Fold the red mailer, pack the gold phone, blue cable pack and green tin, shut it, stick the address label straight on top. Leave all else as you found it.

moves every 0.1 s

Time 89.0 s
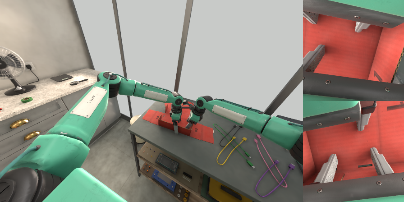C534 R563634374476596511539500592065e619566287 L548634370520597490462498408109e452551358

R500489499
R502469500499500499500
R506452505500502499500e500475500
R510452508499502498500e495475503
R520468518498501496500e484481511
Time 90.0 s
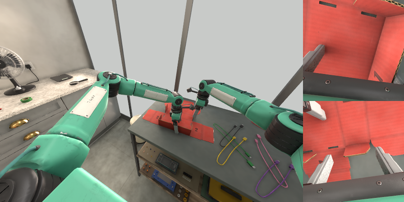C535 R579621388491600503541501591084e603559295 L548634370520597490462498407110e452550357

R502534500499500496500
R500532499499500497500
R500520499
hold
hold
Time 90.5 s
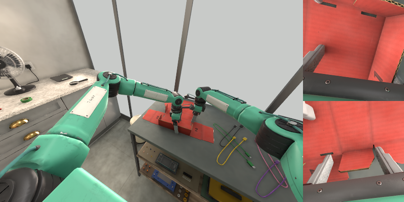C535 R578632388495600502541500591084e600565297 L548634370520597490462498407110e451550357

hold
hold
hold
R500501500
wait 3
R498501496e500497501
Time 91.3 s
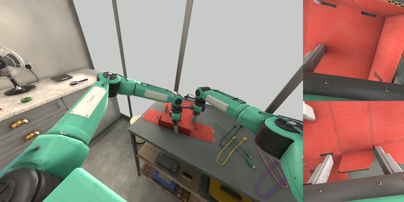C535 R578632388495600502541500591084e600565297 L548634370520597490462498407110e451550357

R496502493
R496500492
R496498492
R495494491
R494492490
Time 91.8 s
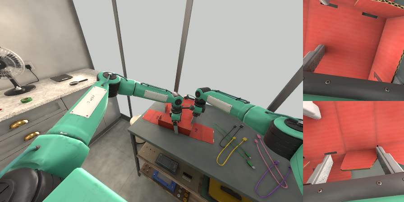C535 R577631385496600503542499591086e604563295 L548634370520597490462499407109e451550357

R494490489
R493488488
R492486486
R490486484
R489489482
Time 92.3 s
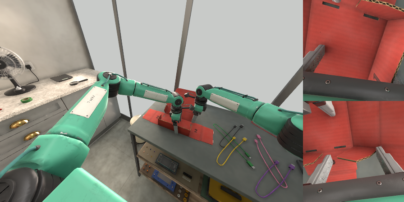C535 R575623380496600504542498591086e610558292 L548634370520597490462498407109e451551357

R489492480498499501500e509491494
R489497478
R490499477
R490502477
R491504479
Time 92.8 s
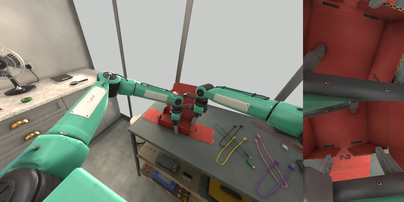C534 R570619371496600504541498591085e616553288 L548634370520597490462499407110e452551357

R493506483
R495507487
R494509489
R494511491498499501486
R497513497
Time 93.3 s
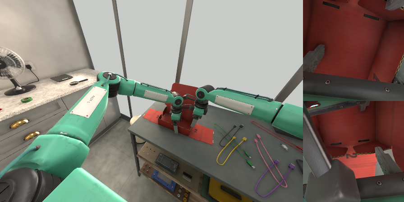C534 R569619367495600504541498591083e619552286 L548634370520597490461499408110e451551357

R499513499
R499513499
R499513499
hold
hold
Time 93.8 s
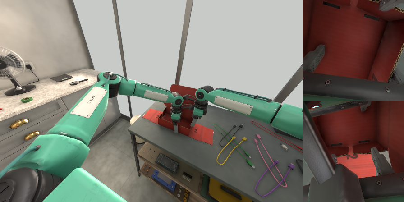C534 R569620367496600504541498591068e619553287 L548634371520597490462498408109e452551358

hold
hold
L497502498501506499500
L495492497504510498500
L496471497503508498500
L497452500501502500500e492478497
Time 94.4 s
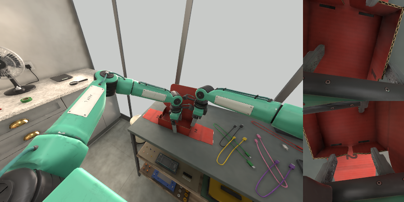C535 R568620367496600504541498591067e619553286 L547629369521597493454504411110e448548357

L493450504500496501500e489473495
L485459510499491502460e487477495
L472476518499484503460e480485496
L462490525499478504460e475490496
L457498529499475505460e475494496
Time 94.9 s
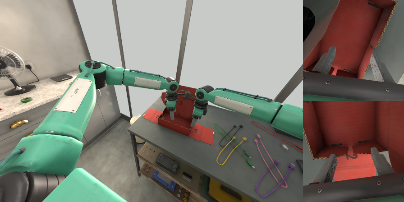C535 R568620367496600504541498591067e619553286 L536612376519598497474502404059e438537354

L456499530499475506460e477496496
L456500529499474506463e478497496
L457500528500474505500e479495495
L460504526500475505500e484498496
L463508525500475505500e489501498
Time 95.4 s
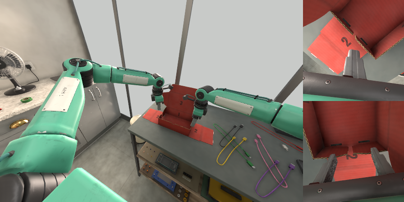C535 R569620367496600504541498591067e619553286 L513612391510599502520500402000e426535351

L467513524499474505500e493503499
L470515522499474505500e497506501
L472518521500474505500e494515502
L472519521500474504500e495517503
L472520520500475504500
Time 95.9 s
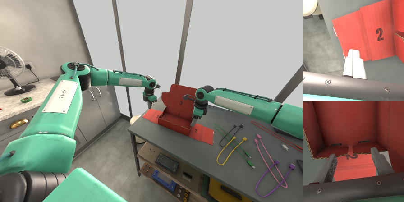C535 R569620367496600504541498591067e619553286 L497621402501600503563502422000e422540352

L473519519500476504500
L480521515500481504500
L487523510500487503500e503517504
L495525504500493501500e502520504
L500523500e503519504
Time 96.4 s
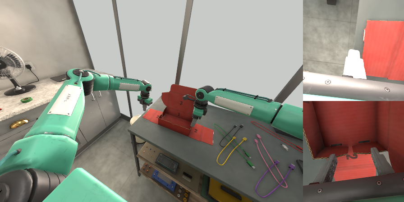C535 R569620367496600504541498591067e619553286 L487633409495600501583505444000e422547353

L502514499
L502505499
hold
hold
L506502496
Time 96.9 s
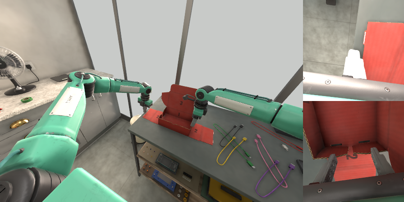C534 R569620367496600504541498591067e619553286 L487635409495600502583505445000e422550354

L509500493
L510500493
R501510499498500501500 L506499496501500500500
L504498498505500496500
L503496498510501492500
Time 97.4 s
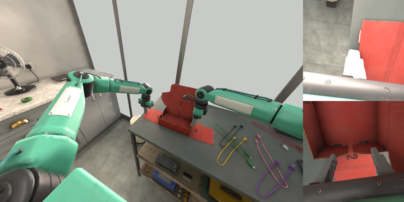C535 R569620367496600504542499591067e619553286 L489635407497600507584506446000e422549353

L503495498513501490500
L504494498513500490500
L504496497508495491500e484499494
L504496497503490492500e493497497
L504493497497489491500e492501497
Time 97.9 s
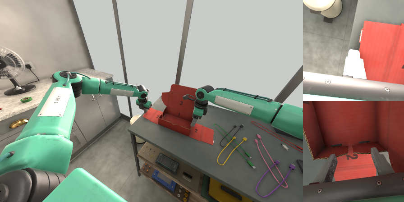C535 R569620367495600504541499591067e619553286 L489633407509597522589502455000e411548349

R501510499 L505489497493493489500e489504496
L506485497492499487500
L508479497493504486500
L511474496493506485500
L515471494493508485500
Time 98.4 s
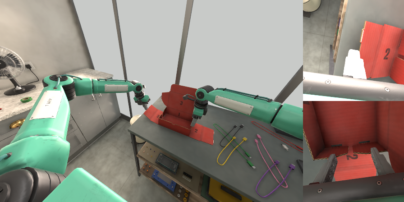C535 R569620367495600504542499591067e619553286 L492624405532594509586475455000e404550346

L519470491493509485500
L523470489494508487500
L527474487496505491500e505497502
L531479485498503495500e512492505
L531484484499501499500
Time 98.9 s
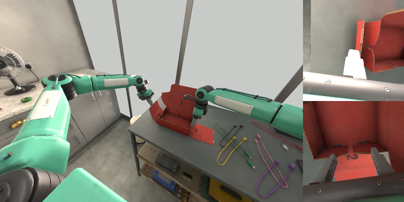C535 R569620367495600504542499591067e619553286 L505611400548588498575458449000e404550346

L528490485499500502500
L527496485499499504500
L527499485499499504500
L526500486499500504500
L522500488499500503500e522493507
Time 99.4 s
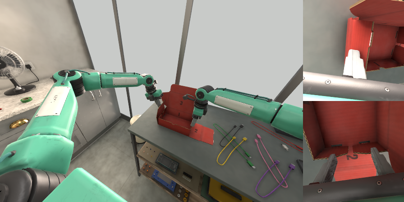C535 R569620367495600504542499591067e619553286 L518609392542591497578462451000e413546350

L514500493500500502500
hold
hold
hold
hold
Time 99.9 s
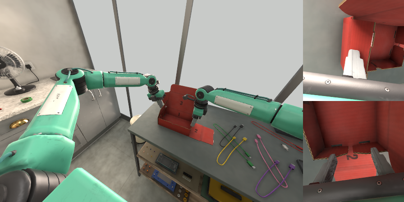C535 R569620367495600504542499591067e619553286 L520609391541591497579463451000e416545351

L508499501503500500514
L515499503506499499530
L515503501508500497500
L510509499508500496521
L505514499508500495500
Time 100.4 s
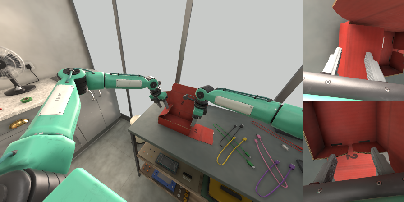C535 R569620367496600504542499591067e619553286 L524611392544590508578466447046e417545351

L505515498508500495505
L506515496508500496500
L508514495507500497497e502501501
L507513499509499500500
L505512504512497503494
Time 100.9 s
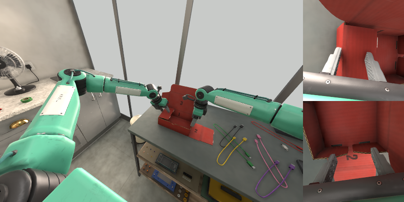C535 R568620367495600504541499591067e619553286 L527618392547585522578472444043e417546351

L504511507514494506500
L504513507515492508504
L503518504515490510500
L502524499514490511500e533500507
L502523499509493508500
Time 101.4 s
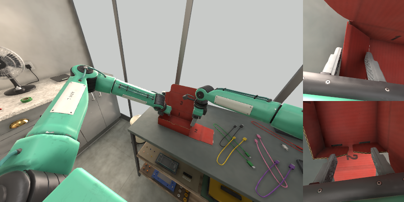C535 R568620367495600504541499591067e619553286 L528627394528582549588498452046e428542354

L501518502504497503488
L498510504
L497506502499500500484
L496502502
L497502501500500501490
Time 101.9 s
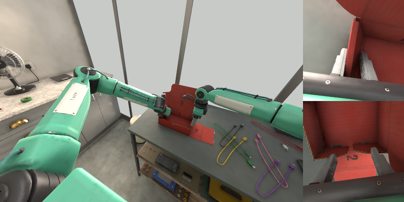C535 R568620367495600503541499591067e619553286 L527630395528582551589499454025e430544354

L495502502500500501490
L494501503500500502490
L494502503500500502490
L496502502500499503490
L497502502500499503492
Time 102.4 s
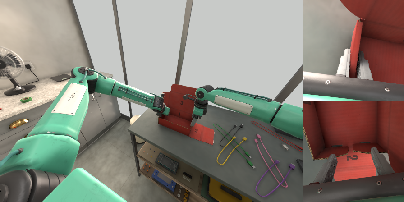C535 R568620367495600503541499591067e619553286 L525629396528582551588499453012e428545354

L498503501500500502493
L498503501500500502494
L499503500500499502495
hold
hold
L499506500500499500507
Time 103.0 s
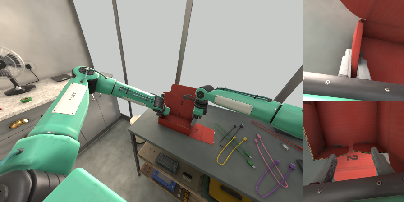C535 R568620367495600503541499591067e619553286 L525629396527582551588500453009e428544354

L499510500
L499513500
L499516500499500501507e505505502
L499517500
L499514500500499500500
